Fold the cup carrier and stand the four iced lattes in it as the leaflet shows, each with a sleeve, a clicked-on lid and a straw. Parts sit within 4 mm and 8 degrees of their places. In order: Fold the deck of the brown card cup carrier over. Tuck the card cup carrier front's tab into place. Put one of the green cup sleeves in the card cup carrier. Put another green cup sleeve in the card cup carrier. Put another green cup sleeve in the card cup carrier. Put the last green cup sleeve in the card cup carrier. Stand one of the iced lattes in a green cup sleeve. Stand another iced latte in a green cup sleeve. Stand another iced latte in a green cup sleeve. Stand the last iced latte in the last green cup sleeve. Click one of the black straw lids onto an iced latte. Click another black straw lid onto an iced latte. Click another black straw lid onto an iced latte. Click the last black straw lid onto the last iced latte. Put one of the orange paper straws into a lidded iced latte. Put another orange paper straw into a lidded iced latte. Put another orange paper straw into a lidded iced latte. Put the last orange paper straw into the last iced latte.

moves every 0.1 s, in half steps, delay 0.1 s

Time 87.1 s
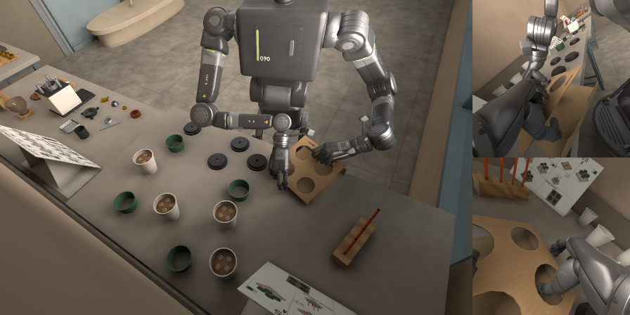C551 R532706386511598485474489404071t515504624i524589626m506589625r490540566l478539559e456661436 L569697400469595510595531501027t516482606i516423607m506457574r490459566l479461560e635663463

R502518498495480503500 Li499501500
R500518498494484501500
R498518500t498503500i500500499 Li500500499
Rt498504500
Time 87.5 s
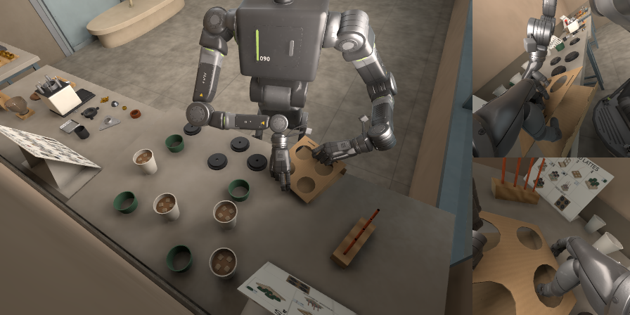C551 R533706385513598486486488402072t517502624i523589626m506589625r490540566l478539559e453659434 L569697400469595510595531501027t516482606i516424608m506457574r490459566l479461560e635663463

Rt497504500 Li500499500
Ri501499500
Rt497504501i502499500
Rt496504501
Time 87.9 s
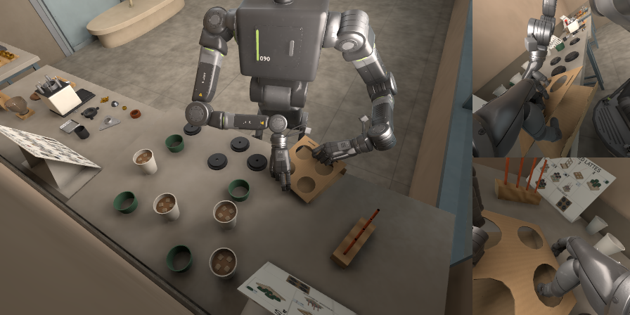C551 R533706385513598486487488402072t517503624i523590625m506589625r490540566l478539559e452658435 L569697400469595510595531501027t516483606i516423608m506457574r490459566l479461560e635663463

hold
R498516502495496503500t496505501i502499501 L505498505498502500500
R501516506490490502500 L517494521496502501500
R504514507488482503500t495505501 L522492528494502501500
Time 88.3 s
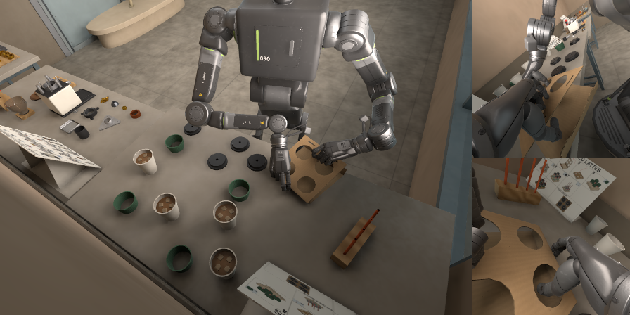C551 R533706385513598486488488402071t516503624i523590625m506589625r490540566l478539559e452658434 L569697401469594509595531501027t516483606i516423608m506457574r490459566l479461560e635663463

R503516505488478503500 L517492521492500502500
R505516503488476503500i502498500 L510496510492498502500
R504516501490476502500t496502499i502498500 L507498505492496500500
R504518499492476502500e483488496 L507500505494498499500
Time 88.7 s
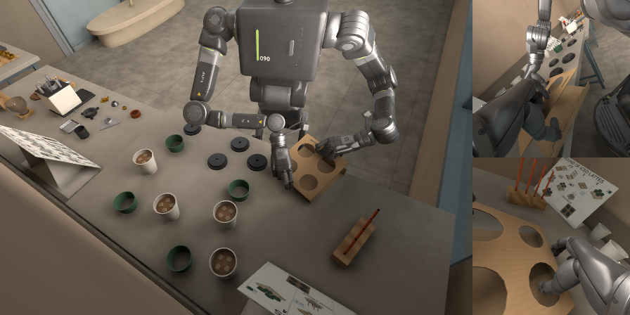C551 R535705386515597483499483402068t515506625i523590626m506589625r490540566l478539559e450657434 L573695405467594505595533499027t516483606i516423608m506457574r490459566l479461560e637660470

R504518499494476501500t496501499 L508500507496498499500
R502518500496480501500t496501500 L508506508497498503500
L509516512498500509500
Rt497500500i503501500 L506526511499500515500
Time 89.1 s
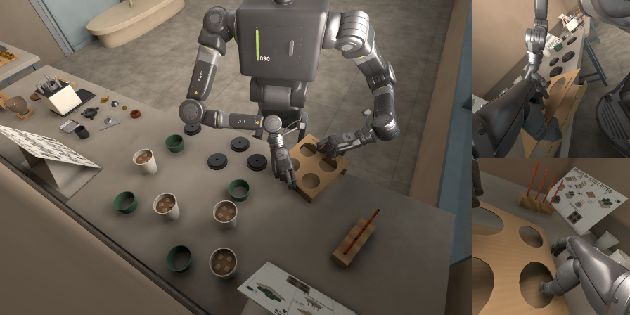C551 R536705386517597483512481403067t514507624i523588625m506589625r490540566l478539559e447654433 L575696406467594500594533499027t516483606i516423608m506457574r490459566l479461560e636659475

Rt497499500 L503534505500500518500
Rt497498500 L498532500502500518500
L493526495501500514500
Rt497497500i503501500 L490514492
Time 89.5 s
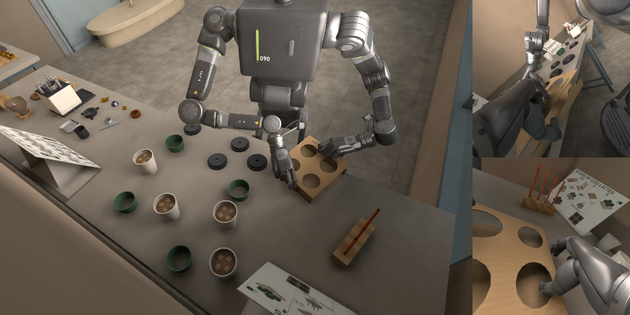C551 R536705386517597483513481403067t515507624i524588625m506589625r490540566l478539559e447654433 L575701408457590500590543499027t516483606i516423608m506457574r490459566l479461560e633660478

Ri503502500 L485506489500500498500
Rt497497500 L487500488501500494500
Rt497496500i502502500
hold
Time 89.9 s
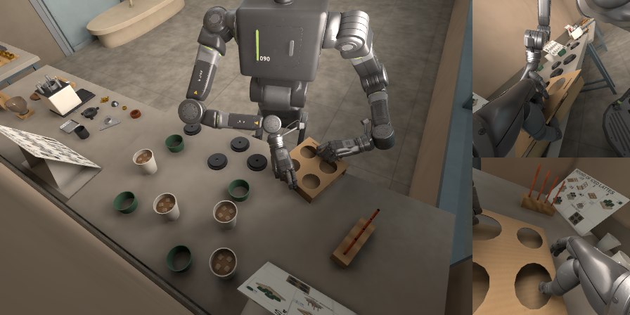C551 R536705386517597483513481403068t515506624i524589625m506589625r490540566l478539559e447654433 L573703407456590500590544499028t516483606i516423608m506457574r490459566l479461560e632662476

hold
Rt498495500
Lt499500500
Rt498495501
Rt498494501
Rt498494500
hold
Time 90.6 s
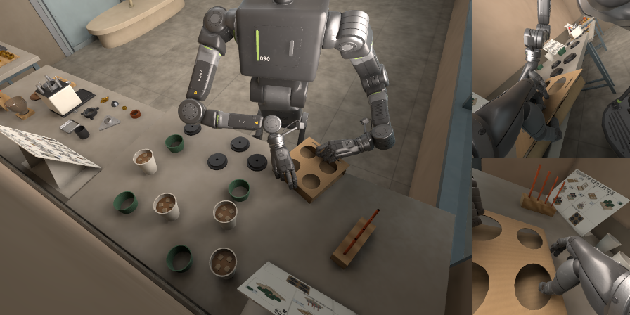C551 R536705386517597483514481403069t514506625i524589625m506589625r490540566l478539559e447654432 L573703406456590500590544499028t516483607i516423608m506457574r490459566l479461560e632662476

R496520501498504500500i501501500
R494520501498510500500t499493499
R492520502498512500500
R493518504496510501500
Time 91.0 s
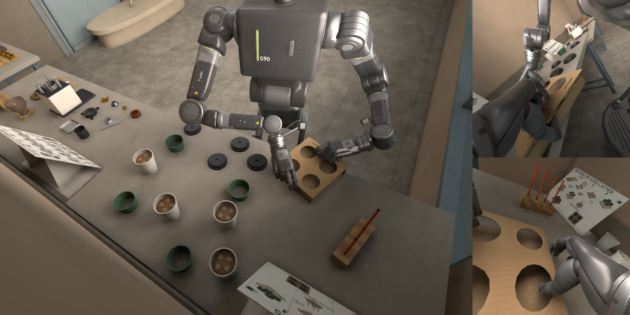C551 R536705386516597483511481402070t513505625i525590625m506589625r490540566l478539559e448655433 L573703406456590500590544499028t516483607i516423608m506457574r490459566l479461560e632662476

R493518504
Rt501493499
R495520503498500498500i499499499 Lt499499500
hold
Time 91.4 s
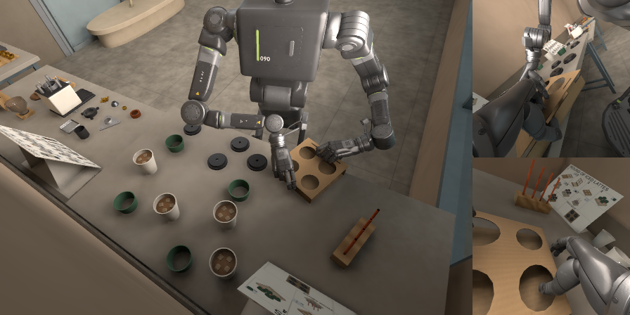C551 R536705386515597482506481402070t514505625i525591625m506589625r490540566l478539559e448656433 L573703406456590500590544499028t516483607i516423608m506457574r490459566l479461560e632662476

Ri499498500
R497518503t501493500
Rt502493500i500498501
hold
Ri500498500
Rt502492500 L498500498
